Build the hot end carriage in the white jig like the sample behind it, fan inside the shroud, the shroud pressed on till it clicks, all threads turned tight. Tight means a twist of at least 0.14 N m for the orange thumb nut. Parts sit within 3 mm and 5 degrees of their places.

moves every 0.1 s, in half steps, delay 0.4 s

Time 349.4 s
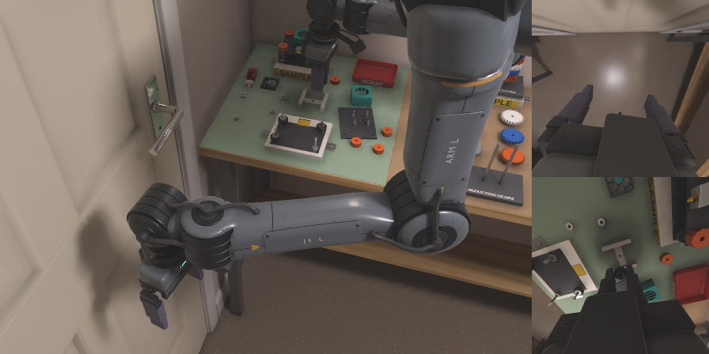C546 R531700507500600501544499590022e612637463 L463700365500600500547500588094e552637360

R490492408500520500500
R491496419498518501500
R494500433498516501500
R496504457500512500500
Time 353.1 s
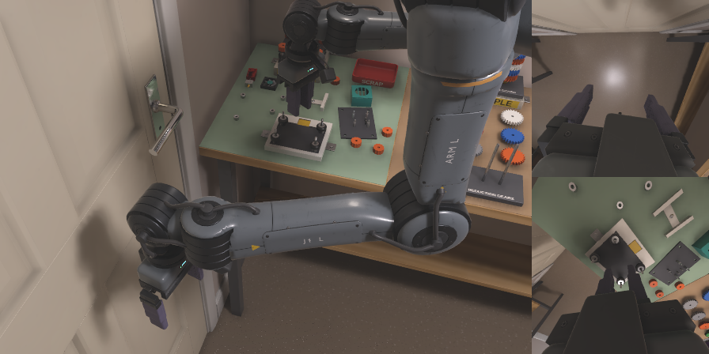C546 R515694485501600500574500568027e604637469 L463700365500600500547500588094e552637360

R477530534
R490524516
R497512506503500501500
hold
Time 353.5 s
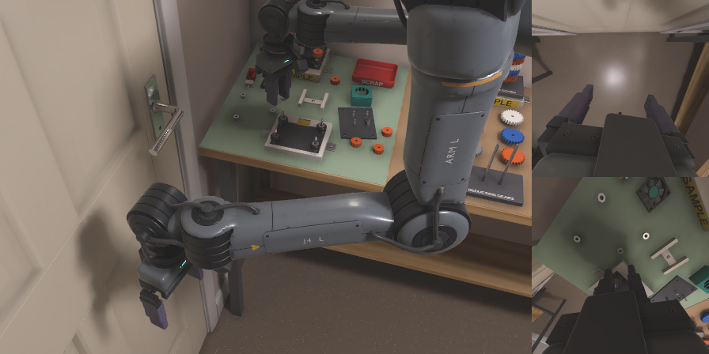C546 R505702500500600499575500566027e590636471 L463700365500600500547500588094e552637360

R500500500
hold
R500502500
R501512502
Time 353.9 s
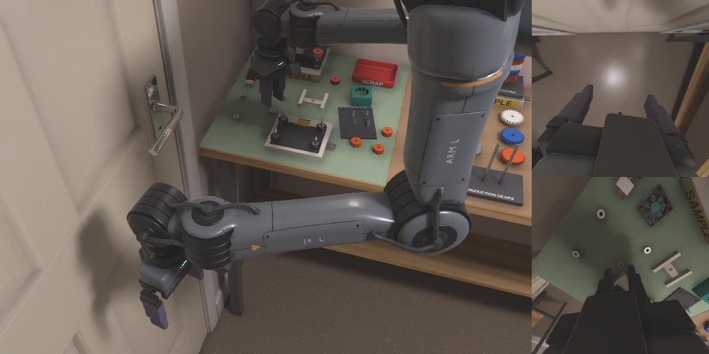C546 R503705503500600500575500566027e587636472 L463700365500600500547500588094e552637360

R501524502
R500532500
R500532500
R500524500
R500516500
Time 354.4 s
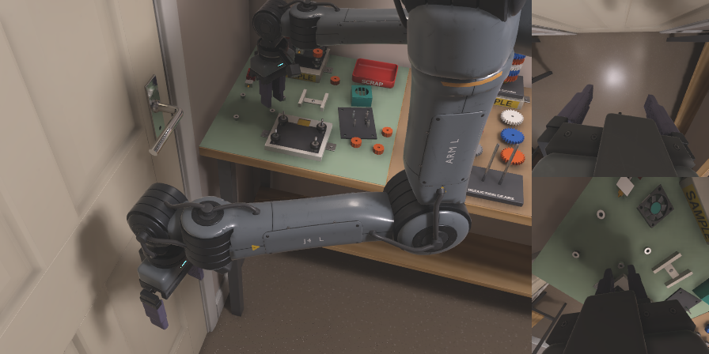C546 R504707503500600500575500566027e587636472 L463700365500600500547500588094e552637360

hold
hold
R500500500500500500473
hold
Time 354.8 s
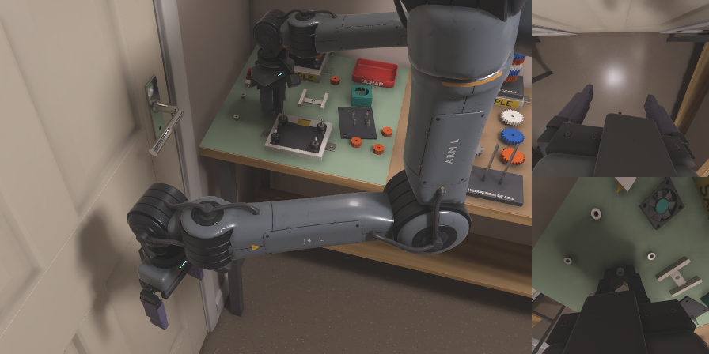C546 R504713503500600500575500566027e586636472 L463700365500600500547500588094e552637360

hold
hold
hold
hold
R502498499
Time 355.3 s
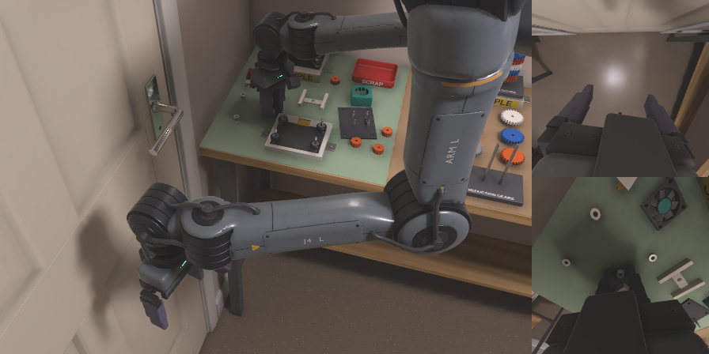C546 R503713503500600500575500566016e586636472 L463700365500600500547500588094e552637360

R501480497
R501460493
R499440473500504500500
R502430447500508500500
R506444420499510498500
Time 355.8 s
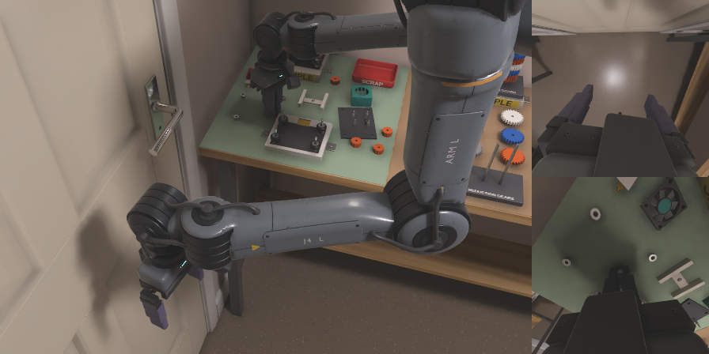C546 R504713503500600500575500566011e586636472 L463700365500600500547500588094e552637360

R508464403499512498500
R506482404500512500500
R505496418500512500500
R503508446498508501500
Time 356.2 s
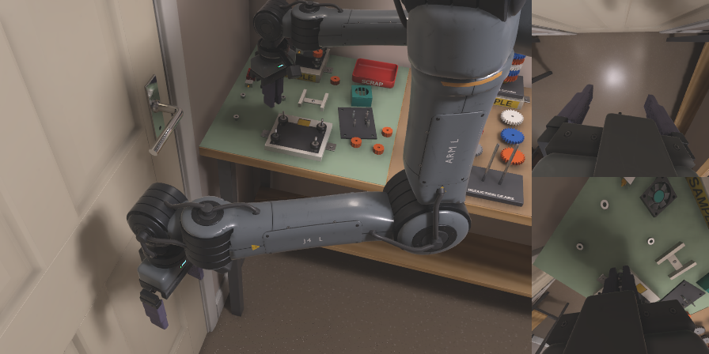C546 R504699495500600501578500563011e592637471 L463700365500600500547500588094e552637360

R500514470498504501500
R501512488
hold
hold
